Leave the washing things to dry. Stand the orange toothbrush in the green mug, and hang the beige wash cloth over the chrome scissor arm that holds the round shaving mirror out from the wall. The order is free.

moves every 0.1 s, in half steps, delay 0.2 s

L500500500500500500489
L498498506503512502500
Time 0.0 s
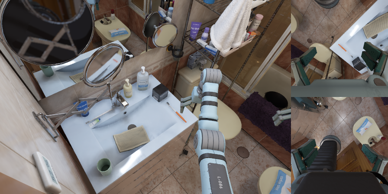C552 R671674350500600500599500486120e663635293 L566674365500600500401500514120e558636308

L492496517508532509478
L489496524512546514500
L490496530512552517482
L487494533511554519500
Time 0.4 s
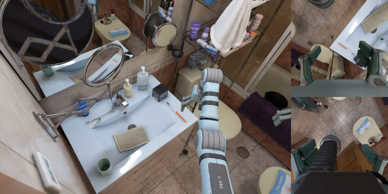C552 R671674350500600500599500486120e663635293 L565674367496600504404495529096e559635308

L487492533510556520481
L488494536511558521500
L489494537513556520481
L489494537511556521500
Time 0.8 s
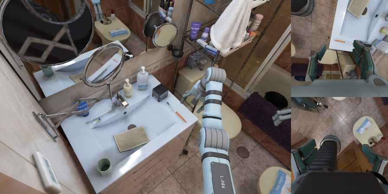C552 R671674350500600500599500486120e663635293 L562673374487598515426480564070e560633309

L488492539511556521482
L489492540510556523500
L489492540510558523486
L492492539510558523500
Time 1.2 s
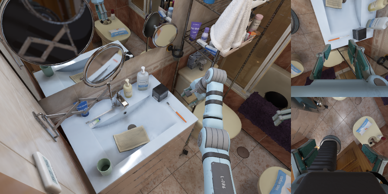C552 R671674350500600500599500486120e663635293 L560672382481594528462466586044e561633308

L491494538510556526497
L491494538510556526500
L492492539510554526500
L492492539510556526500
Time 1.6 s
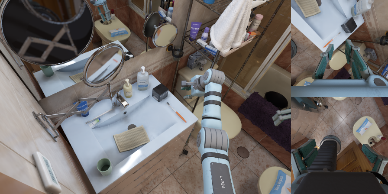C552 R671674350500600500599500486120e663635293 L558670391480588543508458590034e560633308

L493494538510556526500
L493494535510554526500
L494494534510552526500
L494494531512548524500
